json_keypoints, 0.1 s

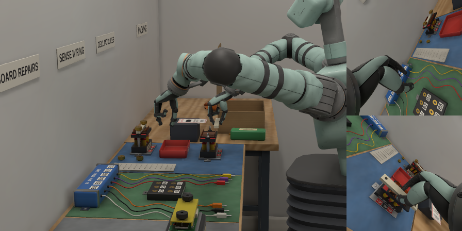R 498 -155 131, -1 0 -100, 97 24 -1, 3, tips 13 28 104, 13 51 104, 6 37 54. L 543 198 201, 0 0 -100, -99 17 0, 16, tips 12 -19 104, 13 -59 105, 5 -36 62. Base. Camera -154 1767 588, 38 -90 -21, -92 -39 -2
{"right": {"points": [499.7, -154.6, 250.9, 486.9, -158.0, 131.1, 509.6, -152.3, 130.8], "thumb": [13.1, 28.0, 103.5], "index": [13.5, 51.1, 104.3], "middle": [5.6, 37.1, 53.5]}, "left": {"points": [542.9, 197.7, 320.8, 525.1, 201.0, 200.8, 560.6, 194.9, 200.8], "thumb": [12.3, -19.2, 104.0], "index": [13.0, -59.4, 104.9], "middle": [5.4, -36.3, 62.2]}, "base": [0.0, 0.0, 0.000]}

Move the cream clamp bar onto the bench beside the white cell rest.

{"right": {"points": [528.6, -164.8, 244.0, 518.3, -168.3, 124.0, 537.6, -163.3, 123.9], "thumb": [14.5, 42.1, 98.4], "index": [16.1, 36.3, 98.5], "middle": [5.5, 37.0, 53.5]}, "left": {"points": [543.1, 197.5, 320.7, 525.2, 200.7, 200.8, 560.9, 194.7, 200.7], "thumb": [12.5, -19.8, 104.1], "index": [13.0, -58.5, 104.9], "middle": [5.4, -36.4, 62.4]}, "base": [0.0, -0.1, 0.000]}
